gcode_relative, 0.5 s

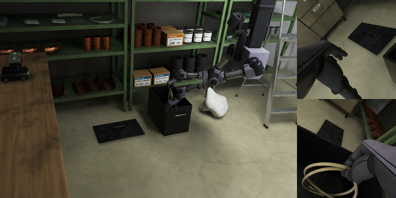R 557 -445 422, 0 0 -100, 100 1 0, 0, tips 15 43 124, 21 50 126, 5 45 124, -11 47 122, -28 48 110. L 620 -71 408, 0 0 -100, -100 0 0, 96, tips 15 12 123, 26 -105 124, 5 -106 125, -16 -106 122, -40 -102 103. Base. Camera 1147 1973 1687, -13 -86 -49, -99 11 6

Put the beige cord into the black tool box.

T1 G91 G1 X-0.5 Y0.0 Z-75.8 A0.1 B0.2 C-0.1 S0.0
T2 G91 G1 X-0.3 Y-0.1 Z0.0
